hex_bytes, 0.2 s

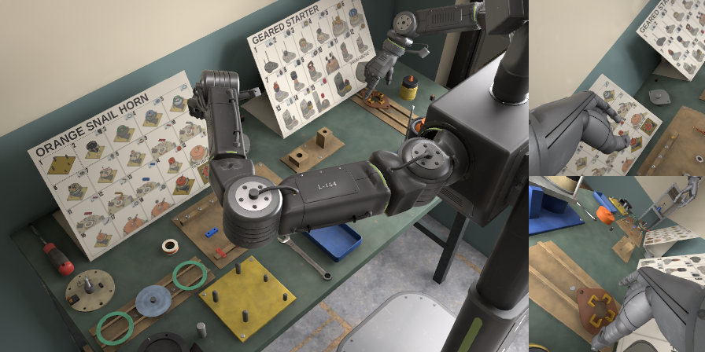R 322 1110 1344, -4 100 5, -75 0 -66, 61, tips 13 -11 103, 13 89 104, 5 37 63, -8 33 55, -18 33 50. L -125 893 965, 0 100 0, 44 0 -90, 14, tips 13 -21 104, 13 -58 106, 5 -37 62, -8 -34 55, -18 -33 49. Base. Camera 1164, -1 74 67, 100 1 0

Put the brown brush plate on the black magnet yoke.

8008008008008008003F3800800800800800800800800800800800800800800800800800800800800800D27800800800800800800800800800800800800800800800800800800
